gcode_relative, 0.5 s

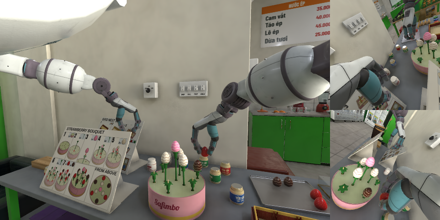R 693 -202 188, 2 1 -100, 28 96 1, 21, tips 22 36 153, 34 76 154, 9 79 154. L 718 188 246, 0 0 -100, -71 70 0, 30, tips 21 -33 153, 34 -84 155, 9 -84 155. Base. Camera 34 -296 417, 92 37 -9, 37 -93 -2

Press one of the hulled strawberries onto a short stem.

T1 G91 G1 X-10.5 Y82.3 Z-13.5 A-0.1 B0.0 C8.3 S5.9
T2 G91 G1 X0.0 Y0.0 Z0.0 A0.0 B0.0 C0.0 S30.7
